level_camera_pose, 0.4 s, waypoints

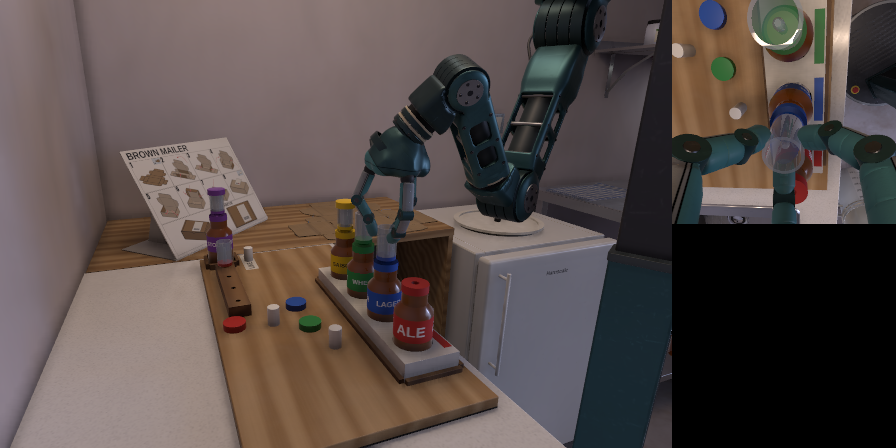R 83 208 667, -10 99 2, 97 10 -21, 25, tips 0 -21 152, 18 10 151, -18 10 152. Base. Camera 1314, 0 28 96, 100 0 0
R521552417490599502597510479025t500500500i500500500m500500500 B500500500

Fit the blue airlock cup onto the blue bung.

R521557417491600503597509479010t500526486i471483480m531480477
